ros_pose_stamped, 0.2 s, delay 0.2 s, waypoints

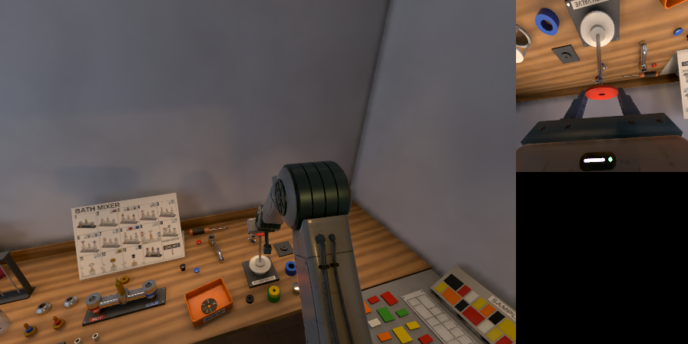R 696 13 235, 64 1 -77, -2 100 0, 56. Base. Camera 14 135 839, 88 -15 -45, -16 -99 0
pose: {position: {x: 0.6959, y: 0.0130, z: 0.2355}, orientation: {x: -0.007, y: 0.940, z: 0.005, w: 0.342}}
gripper: {position: 0.0562}
base: {forward: 0.0000, left: 0.0000, turn_left: 0.000}

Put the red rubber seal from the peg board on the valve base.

pose: {position: {x: 0.6940, y: 0.0126, z: 0.2210}, orientation: {x: -0.003, y: 0.940, z: 0.003, w: 0.342}}
gripper: {position: 0.0442}
base: {forward: 0.0000, left: 0.0000, turn_left: -0.001}
